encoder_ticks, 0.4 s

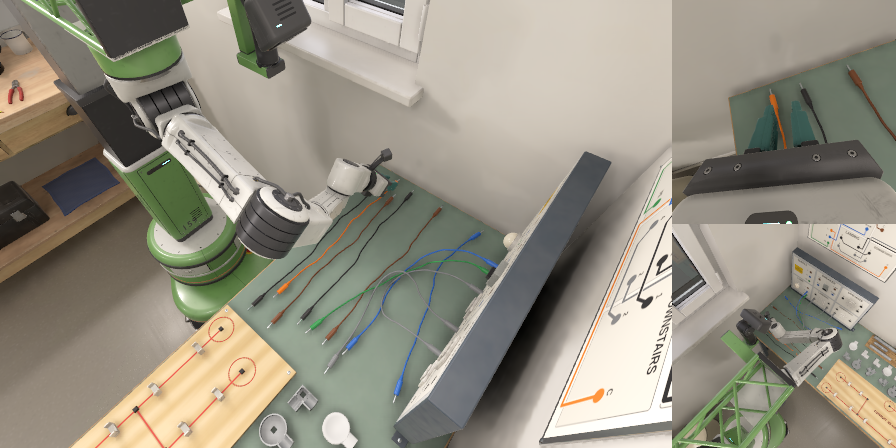R joints 12 89 -135 118 -10 -28 -83, 654 396 932, 15 75 -64, 98 -19 1, 23. Torso joints 475. Base. Camera 994 -226 1691, -39 43 -81, 76 65 -2
2187,3064,511,3393,1929,1726,1109,23,475,0,0,2048

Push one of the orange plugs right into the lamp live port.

2170,3031,511,3327,1893,1834,1071,23,475,0,0,2048
